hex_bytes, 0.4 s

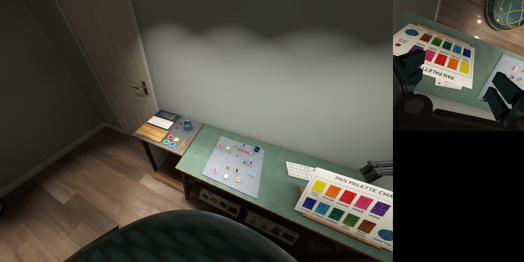R 642 430 197, 0 100 0, -93 0 38, 112. Camera 828, 0 69 72, 100 0 0

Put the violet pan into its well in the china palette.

B9C46980E7FD8009BA002
